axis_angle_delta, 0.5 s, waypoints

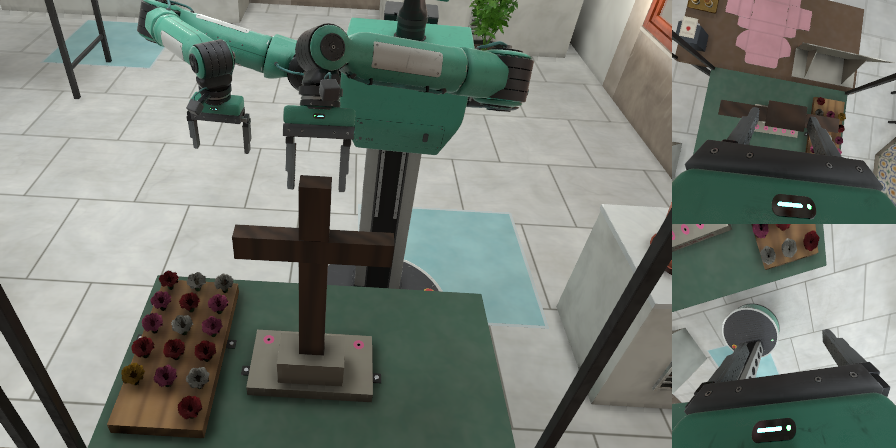R 363 -413 1161, 0 0 -100, 0 -100 0, 110. L 697 -141 1327, 50 5 -87, 9 -100 0, 72. Base. Camera 1400 -43 1845, -76 -7 -65, -12 99 4

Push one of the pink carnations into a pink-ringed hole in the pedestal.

right position: -0.1 0.0 0.0; rotation: -0.47 -0.88 0.05 0.1
left position: -4.3 5.7 5.2
